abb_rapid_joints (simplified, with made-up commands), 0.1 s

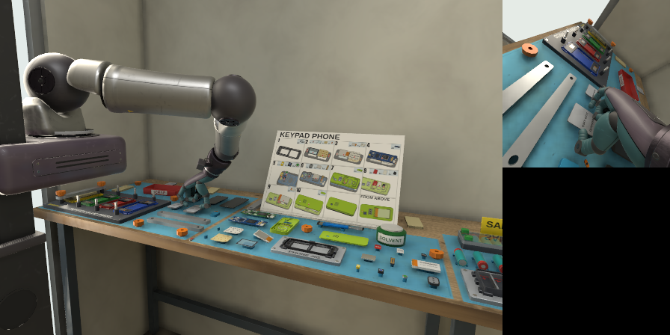R joints 64 95 67 94 -57 53 -79, 473 -30 811, 0 0 -100, -1 100 0, 28, tips 16 17 106, 16 77 108, 6 43 74, -10 40 66, -21 39 60. Torso joints 766. Base. Camera -368 -639 1130, 89 43 -17, 44 -90 2
MoveAbsJ [64.1,94.7,67.1,93.7,-56.8,53.4,-79.0], v10, fine, tool0;
g_MoveTo 28.1;
Set_thumb [16.0,17.2,106.5];
Set_index [16.1,77.1,107.5];
Set_middle [6.2,43.4,74.3];
Set_ring [-9.9,40.3,66.0];
Set_little [-21.4,39.1,59.6];
Set_torso [766.0];
Set_base [0.0,0.0,0.0];

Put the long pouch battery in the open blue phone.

MoveAbsJ [64.0,95.2,66.7,93.4,-57.1,53.0,-79.4], v40, fine, tool0;
g_MoveTo 28.0;
Set_thumb [16.6,17.0,106.3];
Set_index [16.1,77.2,107.5];
Set_middle [6.2,43.5,74.6];
Set_ring [-9.9,40.4,65.6];
Set_little [-21.4,39.4,59.1];
Set_base [0.0,-0.1,0.0];
